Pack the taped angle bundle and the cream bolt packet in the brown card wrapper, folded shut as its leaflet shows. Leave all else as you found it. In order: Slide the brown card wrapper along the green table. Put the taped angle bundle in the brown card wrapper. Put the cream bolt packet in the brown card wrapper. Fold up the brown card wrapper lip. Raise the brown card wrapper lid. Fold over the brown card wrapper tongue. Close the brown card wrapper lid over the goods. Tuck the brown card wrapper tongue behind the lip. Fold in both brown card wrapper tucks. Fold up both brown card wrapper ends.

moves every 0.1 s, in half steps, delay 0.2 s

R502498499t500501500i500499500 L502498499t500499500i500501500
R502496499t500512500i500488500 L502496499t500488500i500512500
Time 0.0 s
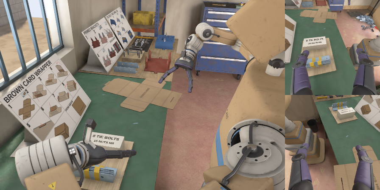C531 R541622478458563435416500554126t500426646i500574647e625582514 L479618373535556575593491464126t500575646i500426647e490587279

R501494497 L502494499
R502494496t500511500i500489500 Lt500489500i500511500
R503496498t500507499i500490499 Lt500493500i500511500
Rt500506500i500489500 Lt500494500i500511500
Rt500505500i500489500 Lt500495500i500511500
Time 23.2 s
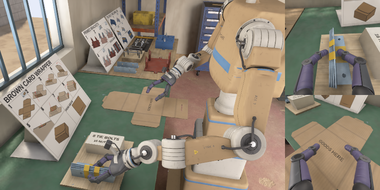C531 R518651503429557460451500587069t500456646i500542647e607620576 L463653381420558515519500598023t500521646i500481647e575608371

Lt500496500i500505500
Lt500496500i500501500
Lt500496500
Lt500496500
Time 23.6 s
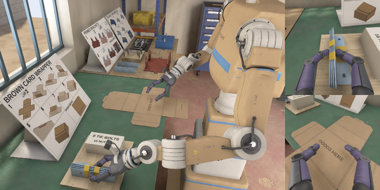C531 R518651503429557460451500587069t500456646i500542647e607620576 L463653381420558515519500598014t500516646i500485647e575608371

Lt500489495i500521491
Lt500477487i500538477
Lt500469479i500548463
Li500546465
Lt500469480i500546465
R502498501
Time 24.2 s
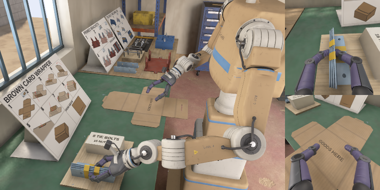C531 R518651503429557460451500587069t500456646i500542647e607620576 L463654381420558515519500598007t500511645i500488646e575608371

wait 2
R508494512508490506500t500506500i500495500 L502476501500504500500
R515490525518482512500t500512500i500488500 L502454501500508500500
R518488532521478515500t500512500 L501426502501512504500
R520488534523476516500t500512500i500488500 L507412509501516504500e490464463
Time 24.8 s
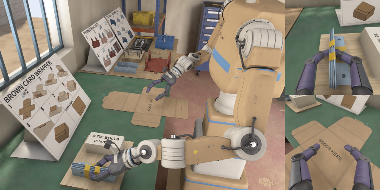C531 R519650505429557459447495584064t500459646i500540647e607619578 L463652381421558517521500598007t500511645i500487646e575607370

R520488532523476516500t500509500i500492500 L514424533501524502500e489466468
R518488532521476517500t500510497i500485496 L519442559501530502500e486476481
R518488534522474519500t500505500i500495500 L524462583501532502500e488490495
R520490532522476519500t500511497i500484495 L529480594500532500500e488500503
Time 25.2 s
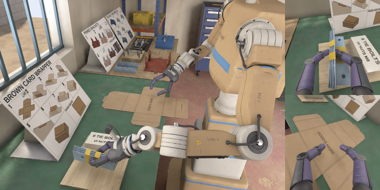C531 R523648511430556457435473571037t500473646i500527647e608615588 L465638386423558529535500594007t500511645i500487646e574601364

R520490532521476517500t500520493i500472488 L533490599502532499500e488506508
R518488532521476517500t500503500i500494499 L530490597502532501500e484506511
R518488532522476519500t500492503i500511504 L530490596502532501500e479506514
R518488532522476519500i500518507 L530492597501532502500e476506517
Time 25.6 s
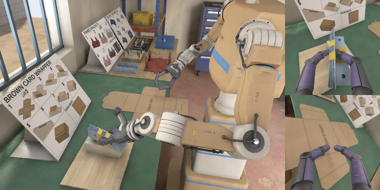C531 R526646518431555453428456554009t500485643i500511643e610608597 L470636405431558544554500584007t500511645i500487646e572601364

R518488532522476519500t500493502 L531492599500532500500e473506520
R518488532522476519500 L531490599502532499500e468506526
R520488532523476521500 L533492599502532499500e465508529
R520488532523478521500 L532492597500532500500e461508532
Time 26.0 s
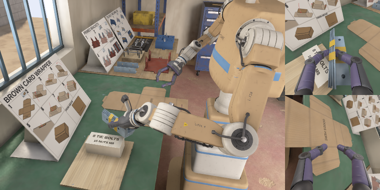C531 R530644525432554450428436528026t500478646i500521646e613601605 L478635429445558561575500567007t500511645i500487646e568603368

R520488532522478519500 L530492597502532499500e459508537
R518488532520476519500 L531490599502532501500e456504544
R518488532521476521500 L531492599500532500500e456502548
R518488532521478521500 L530492597500532500500e452500551
